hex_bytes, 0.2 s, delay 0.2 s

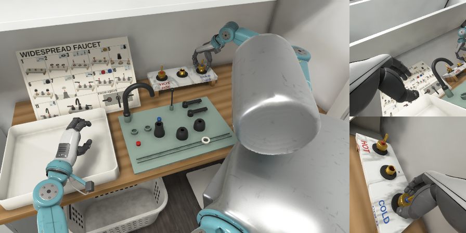R 143 616 1009, 1 100 -1, -79 1 61, 41, tips 15 19 124, 22 75 125, 4 75 125. L -265 561 508, 16 51 84, 8 84 -53, 40, tips 15 -19 124, 21 -75 125, 4 -74 125. Base. Camera 709, 1 69 73, 100 -2 0

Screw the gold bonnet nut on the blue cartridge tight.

7EE7EE800805803375944800800800800800800800800800800800800800800800942800800800800800800800800800800800800
